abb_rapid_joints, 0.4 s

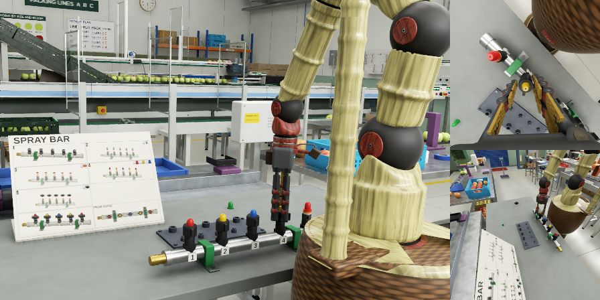R joints -5 -11 39 126 0 26 -41, 346 26 959, 0 0 -100, -72 69 0, 38. Torso joints 263. Base. Camera -601 763 1337, 85 -50 -18, -50 -87 4
MoveAbsJ [-4.6,-11.3,39.3,126.2,-0.3,25.9,-41.1], vmax, fine, tool0;
g_MoveTo 37.5;
Set_torso [263.5];
Set_base [0.0,0.0,0.0];

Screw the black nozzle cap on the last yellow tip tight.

MoveAbsJ [-4.6,-11.2,39.4,126.2,-0.2,25.8,-40.7], vmax, fine, tool0;
g_MoveTo 0.0;
Set_base [0.2,0.0,0.0];
